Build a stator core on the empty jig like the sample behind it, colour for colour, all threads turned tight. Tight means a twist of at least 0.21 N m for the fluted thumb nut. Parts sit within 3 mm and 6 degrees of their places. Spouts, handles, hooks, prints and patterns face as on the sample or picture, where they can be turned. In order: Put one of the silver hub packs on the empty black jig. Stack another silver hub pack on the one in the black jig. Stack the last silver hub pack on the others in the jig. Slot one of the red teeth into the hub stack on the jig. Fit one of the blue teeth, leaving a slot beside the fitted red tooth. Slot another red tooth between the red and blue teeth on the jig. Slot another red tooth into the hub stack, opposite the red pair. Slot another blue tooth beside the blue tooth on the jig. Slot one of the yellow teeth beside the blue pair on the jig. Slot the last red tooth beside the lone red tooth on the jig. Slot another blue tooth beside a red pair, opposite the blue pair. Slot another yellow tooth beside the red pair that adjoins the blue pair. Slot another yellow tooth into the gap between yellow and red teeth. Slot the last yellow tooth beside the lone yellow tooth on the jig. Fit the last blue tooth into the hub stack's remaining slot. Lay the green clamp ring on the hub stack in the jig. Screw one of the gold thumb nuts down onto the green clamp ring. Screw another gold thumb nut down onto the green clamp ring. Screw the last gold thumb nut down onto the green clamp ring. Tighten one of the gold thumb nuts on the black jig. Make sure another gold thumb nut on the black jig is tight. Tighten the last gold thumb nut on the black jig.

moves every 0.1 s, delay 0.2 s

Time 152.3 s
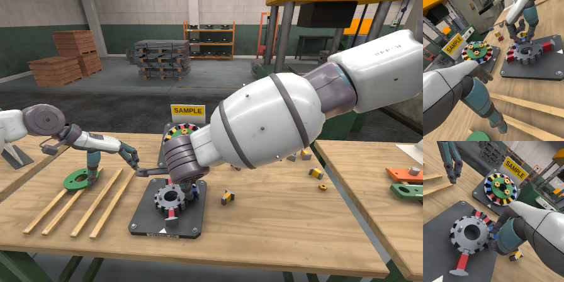C532 R483616361502600504501496600005t520539653i524574654m509556578e582507316 L417612377500600501419501441119t521514652i530372654m505370654e339539268 E504532

Ri499508501
R500496501i499507501m500500504
R500490501i499506501m500500503
R499483501t501501501i499505501e502487495
R499479498499500501500i500500501m499500503e503484493
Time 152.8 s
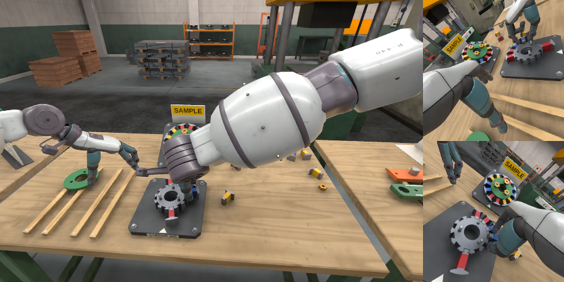C532 R483615361502600504501496600015t521533653i523584654m509554588e582507316 L417612377500600501419501441119t521514652i530372654m505370654e339539268 E504532

R498483489495500501500i500496500m499500503
R498493481491500502500
R497503485492500502500
R497509493i500498500
R496510499
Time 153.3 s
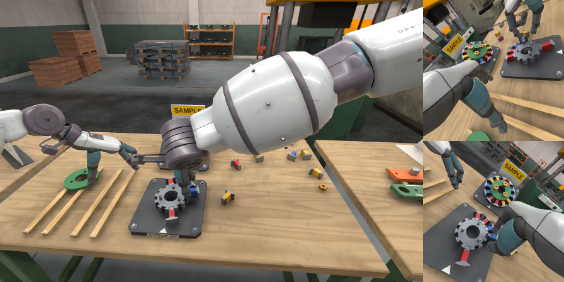C532 R482608356499600497501503600014t522534654i523583655m508554593e584502314 L417612377500600501419501441119t521514652i530372654m505370654e339539268 E504532

R495510499
R496511499e491505504
R497511499
R498511500
R499512500
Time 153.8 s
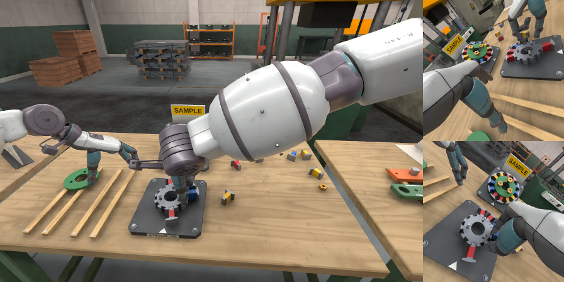C532 R480612355499600495501505600013t522534654i523581655m508554593e583505315 L417612377500600501419501441119t521514652i530372654m505370654e339539268 E504532

R500509500i500501500
hold
R500507499499500499500
Ri500503501
hold
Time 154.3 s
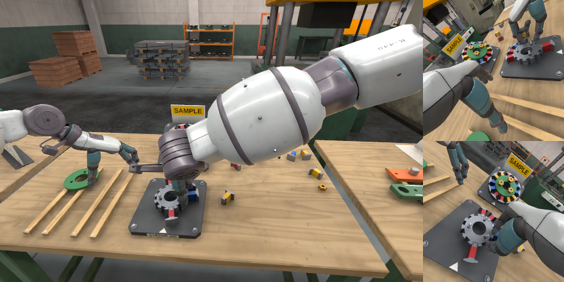C532 R479614355499600496501504600012t522534654i523580654m508554593e582506316 L417612377500600501419501441119t521514652i530372654m505370654e339539269 E504532

R500506500
R500500500
R502491501i499504501
R508480508499505500500e507486493
R517474517500510500500i499500500e509483491
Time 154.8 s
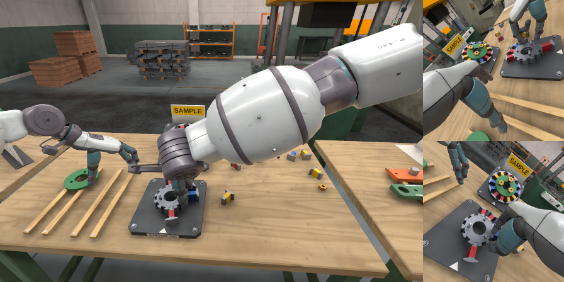C532 R479614355499600496501504600013t522534654i523582655m508554593e581506316 L417612377500600501419501441119t521514652i530372654m505370654e339539268 E504532

R530483528500517500500i500498500e510490493
R540497537500523500500e511501497
R544507542500526500500e508509501
R544508543501527499500e505509502
R544506543501527499500e501509503
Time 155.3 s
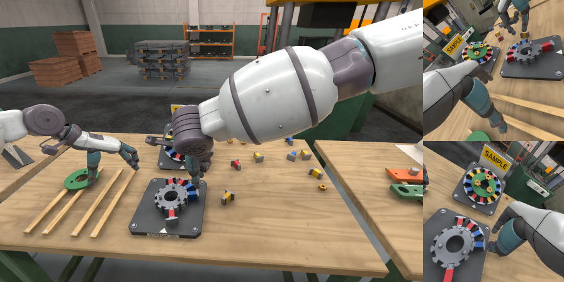C532 R492607367497600496528505596013t522534654i523582655m508554593e586502313 L417612377500600501419501441119t521514652i530372654m505370654e339539269 E504532

R544506542501526498500e500511504
R545506542502526498500e498512505
R544507543502526498500e496514506
R544507543501527499500e493514507
R544507543501527498500
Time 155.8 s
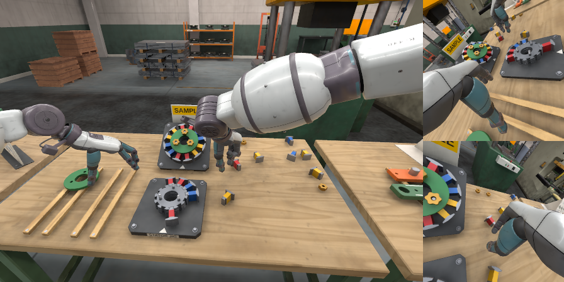C532 R515610389497600498568503573013t522534654i523582655m508554593e588507315 L417612377500600501419501441119t521514652i530372654m505370654e339539268 E504532

R544507543501526498500
R543507542501526498500
R542507541501525498500e481523511
R537506537501523498500
R527506527501516498500e486524509
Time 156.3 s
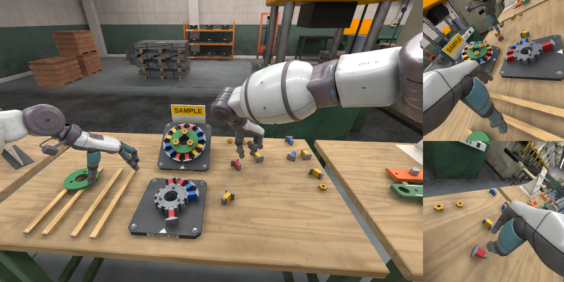C532 R537613410498600499594502535013t522534654i523582655m508554593e584517319 L417612377500600501419501441119t521514652i530372654m505370654e339539268 E504532

R517506517501510499500e495525505
R508505508501505499500e499516502
Re498505501
hold
hold
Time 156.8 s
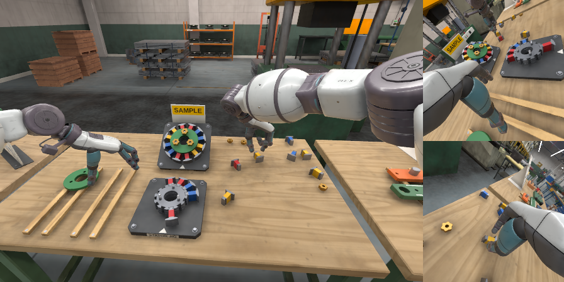C532 R548616420499600500599501514013t522534654i523582655m508554593e578528322 L417612377500600501419501441119t521514652i530372654m505370654e338539268 E504532

hold
hold
hold
R501503500500499500500
R502506501500498500500
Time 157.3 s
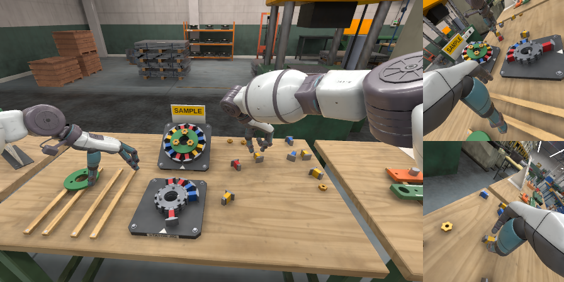C532 R548616421499600500599501514013t522534654i523582655m508554593e578529322 L417612377500600501419501441119t521514652i530372654m505370654e339539268 E504532

R502511501
R501514501
R501515500
R500512500
R500506500
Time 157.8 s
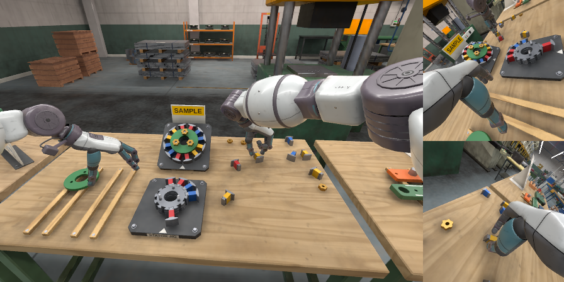C532 R549621421499600500599501515013t522534654i523582655m508554593e578531323 L417612377500600501419501441119t521514652i530372654m505370654e339539268 E504532

hold
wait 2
Rt500503500i501496500
Rt500506500i501493500
Ri501493500
Rt500505500i501493500
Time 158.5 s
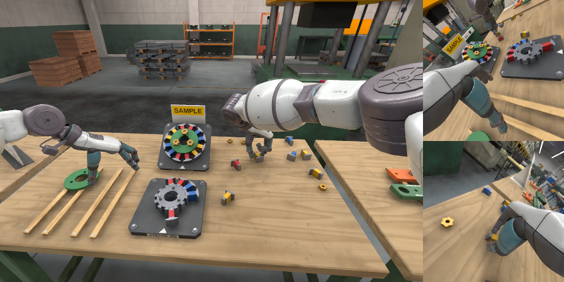C532 R549623421499600500599501515012t522535654i523581655m508554593e578533323 L417612377500600501419501441119t521514652i530372654m505370654e339539268 E504532

Rt500505500i501493500
Rt500505499i500498499
Rt500508498i501491497m500500499
Rt502521492i504478491m500500497
Rt503532486i506466484m501499496
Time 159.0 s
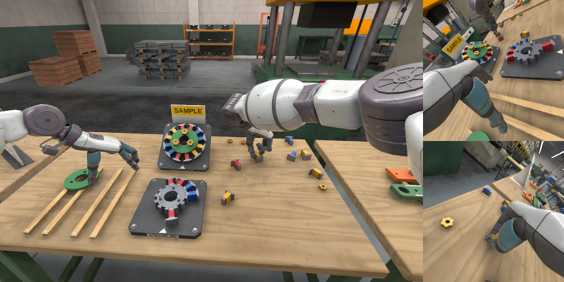C532 R549623421499600500599501515002t522541654i524573656m508554593e578533323 L417612377500600501419501441119t521514652i530372654m505370654e339539268 E504532

Rt504535484i507463482m501500496
Rm500500496
Rm500500496
Rm500500496
Rm500500496
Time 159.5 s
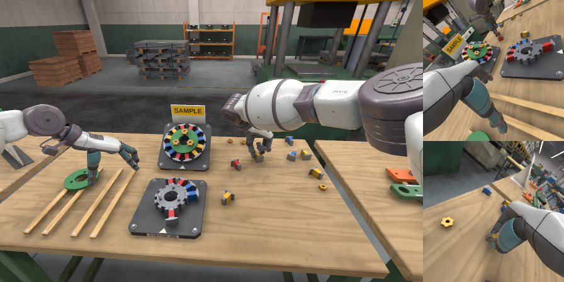C532 R549623421499600500599501515000t521544653i524572655m509554588e578533323 L417612377500600501419501441119t521514652i530372654m505370654e339539268 E504532

hold
Rm500500496
R500498500
R500491500
R498481498501499500500t506533485m500501498
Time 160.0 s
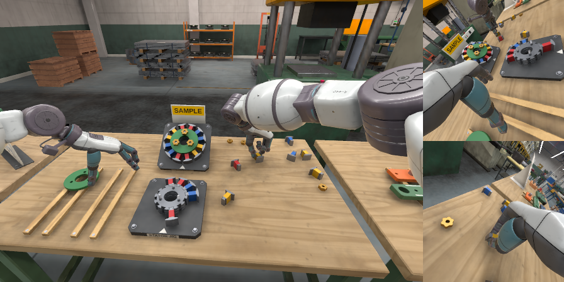C532 R549623421499600500599501515000t521544652i524572655m509554582e578533323 L417612377500600501419501441119t521514652i530372654m505370654e339539268 E504532

R488472488501495500500
R476469475500490500500e514469492 Le499500500
R464477463500486500500e513468491
R456487455500483500500e512473491
R453494452499481500500e510479492
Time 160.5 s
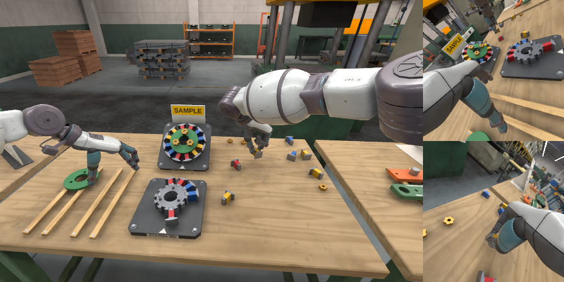C532 R544614416500600501598500522000t521544652i524572655m509555579e582525321 L417612377500600501419501441119t521514652i530372654m505370654e338539268 E504532

R452496451499481501500e505482494
R452496452499481501500e501483495
R451495451499481500500e496485497
R452494451499481500500e494487498
R451495451499481501500e490488499
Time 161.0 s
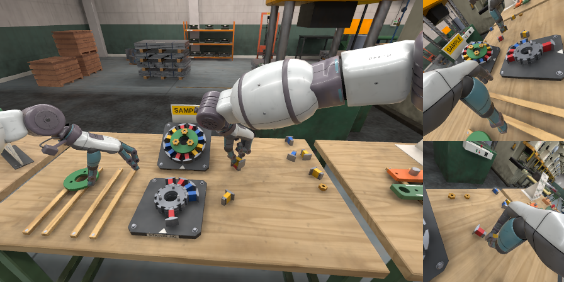C532 R521610393499600502586500552000t521544652i524572655m509555579e586513317 L417612377500600501419501441119t521514652i530372654m505370654e339539268 E504532

R452497452499481501500e488490500
R452498452499481500500e484490501
R454499453499482500500e482492502
R456501455499483500500e480495503
R467504467499487501500e484499503
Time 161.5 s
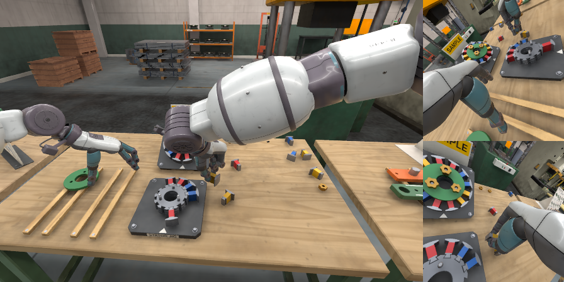C532 R497608368500600502564499577000t521544652i524572655m509555579e580507317 L417612377500600501419501441119t521514652i530372654m505370654e339539268 E504532

R479506480499492501500
R492505492
R498503497499499500500
R501500500
hold
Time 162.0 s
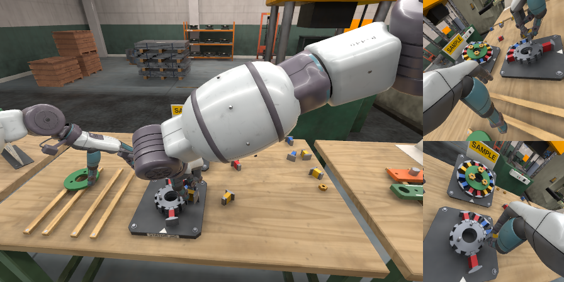C532 R482610354499600501548500588000t521544652i524572655m509555579e573506318 L418612377500600501419501441119t521514652i530372654m505370654e339539268 E504532

hold
hold
Rt507534486m500501500
hold
hold
